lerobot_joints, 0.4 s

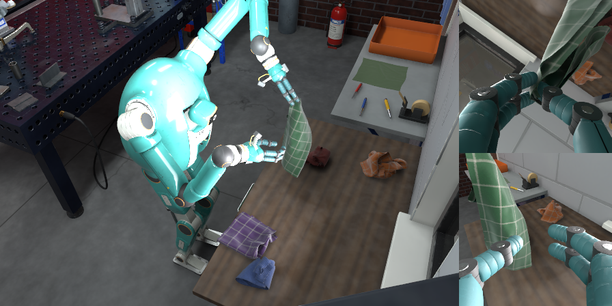R joints 37 9 9 124 56 -89 69, 485 -70 1091, 53 78 -32, 83 -55 3, 27, tips 0 -23 145, 12 22 147, -12 22 147. L joints 145 69 -116 125 81 -46 26, 482 107 1178, 67 -22 -71, -23 85 -48, 0, tips 0 5 147, 12 -6 148, -12 -6 147. Torso joints 485. Base. Camera 805 -1054 2078, -33 63 -70, 90 42 -4
{"right_j1.pos": 36.8, "right_j2.pos": 9.4, "right_j3.pos": 8.7, "right_j4.pos": 123.7, "right_j5.pos": 55.8, "right_j6.pos": -89.0, "right_j7.pos": 68.9, "right_grip.pos": 21, "right_thumb_x.pos": 0.0, "right_thumb_y.pos": -22.5, "right_thumb_z.pos": 145.3, "right_index_x.pos": 11.5, "right_index_y.pos": 21.7, "right_index_z.pos": 146.6, "right_middle_x.pos": -11.5, "right_middle_y.pos": 21.7, "right_middle_z.pos": 146.7, "left_j1.pos": 144.9, "left_j2.pos": 69.5, "left_j3.pos": -116.3, "left_j4.pos": 125.0, "left_j5.pos": 81.0, "left_j6.pos": -46.3, "left_j7.pos": 26.0, "left_grip.pos": 0, "left_thumb_x.pos": 0.0, "left_thumb_y.pos": 5.3, "left_thumb_z.pos": 146.6, "left_index_x.pos": 11.5, "left_index_y.pos": -5.7, "left_index_z.pos": 148.1, "left_middle_x.pos": -11.5, "left_middle_y.pos": -5.8, "left_middle_z.pos": 147.0, "t1.pos": 485.1, "forward.pos": 0.0, "left.pos": 0.0, "turn_left.pos": 0.0}

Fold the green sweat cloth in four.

{"right_j1.pos": 27.8, "right_j2.pos": 2.6, "right_j3.pos": 4.0, "right_j4.pos": 133.3, "right_j5.pos": 42.4, "right_j6.pos": -81.2, "right_j7.pos": 71.4, "right_grip.pos": 25, "right_thumb_x.pos": 0.0, "right_thumb_y.pos": -24.5, "right_thumb_z.pos": 145.3, "right_index_x.pos": 11.5, "right_index_y.pos": 23.7, "right_index_z.pos": 146.6, "right_middle_x.pos": -11.5, "right_middle_y.pos": 23.7, "right_middle_z.pos": 146.7, "left_j1.pos": 143.9, "left_j2.pos": 57.4, "left_j3.pos": -116.0, "left_j4.pos": 114.3, "left_j5.pos": 81.8, "left_j6.pos": -53.2, "left_j7.pos": 38.2, "left_grip.pos": 0, "left_thumb_x.pos": 0.0, "left_thumb_y.pos": -9.4, "left_thumb_z.pos": 139.5, "left_index_x.pos": 11.5, "left_index_y.pos": 7.0, "left_index_z.pos": 141.9, "left_middle_x.pos": -11.5, "left_middle_y.pos": 3.8, "left_middle_z.pos": 142.7, "t1.pos": 484.9, "forward.pos": 0.1, "left.pos": 0.0, "turn_left.pos": 0.0}
